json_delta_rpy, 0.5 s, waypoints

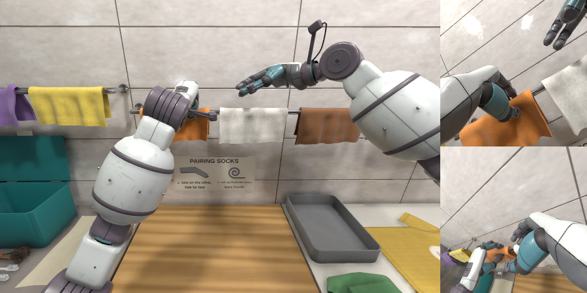R 840 -72 1384, 0 91 -40, 100 0 0, 52, tips 21 22 153, 30 94 155, 6 94 155. L 903 93 1306, 76 0 -64, -64 0 -76, 16, tips 21 -36 154, 30 -73 156, 6 -73 157. Base. Head 0 22. Camera 225 0 1448, 93 0 -38, 0 -100 0

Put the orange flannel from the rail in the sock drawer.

{"right": {"position": {"x": -3.1, "y": 0.0, "z": 1.8}, "rotation": {"roll": 0.0, "pitch": -0.1, "yaw": 0.0}, "thumb": {"thumb_x": 0.2, "thumb_y": 0.3, "thumb_z": 0.0}, "index": {"index_x": 0.0, "index_y": 0.2, "index_z": 0.0}, "middle": {"middle_x": -0.1, "middle_y": 0.3, "middle_z": 0.1}}, "left": {"position": {"x": -9.7, "y": -0.3, "z": 8.6}, "rotation": {"roll": 0.0, "pitch": -0.3, "yaw": 0.0}, "grip": 0.02, "thumb": {"thumb_x": 0.9, "thumb_y": -15.1, "thumb_z": -3.6}, "index": {"index_x": -0.5, "index_y": 10.9, "index_z": -3.6}, "middle": {"middle_x": 0.5, "middle_y": 8.0, "middle_z": -3.6}}, "base": {"forward": -0.1, "left": 0.0, "turn_left": 0.0}}
